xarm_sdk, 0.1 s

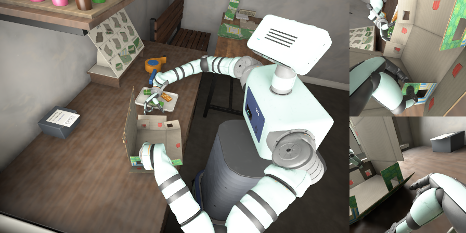R 521 -185 29, -33 80 -50, 93 37 -1, 61, tips 12 -11 103, 12 89 104, 5 36 62. L 553 93 56, 38 0 -93, 0 100 0, 0, tips 15 -32 91, 16 -41 92, 6 -37 53. Base. Camera 485 507 725, -7 -70 -71, -100 2 8
right.set_servo_cartesian([521.1, -184.9, 29.3, -179.1, -60.1, 111.2])
right.set_gripper_position(642)
right.move_thumb(12.2, -10.8, 103.0)
right.move_index(12.4, 88.8, 103.8)
right.move_middle(5.4, 36.3, 62.1)
left.set_servo_cartesian([552.8, 93.1, 55.9, 179.9, 22.2, 179.9])
left.set_gripper_position(0)
left.move_thumb(14.9, -31.7, 90.7)
left.move_index(16.2, -41.5, 91.7)
left.move_middle(5.7, -37.3, 53.2)
base.move(0.0, 0.0, 0.0)

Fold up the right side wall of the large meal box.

right.set_servo_cartesian([520.3, -163.5, 30.7, -179.2, -60.1, 111.1])
right.set_gripper_position(637)
right.move_thumb(12.2, -10.7, 103.1)
right.move_index(12.4, 88.8, 104.0)
right.move_middle(4.7, 36.3, 62.1)
left.set_servo_cartesian([553.0, 93.0, 55.1, 180.0, 22.1, 179.9])
left.move_thumb(17.8, -51.6, 75.7)
left.move_index(21.2, -23.4, 75.0)
left.move_middle(5.7, -37.3, 53.1)
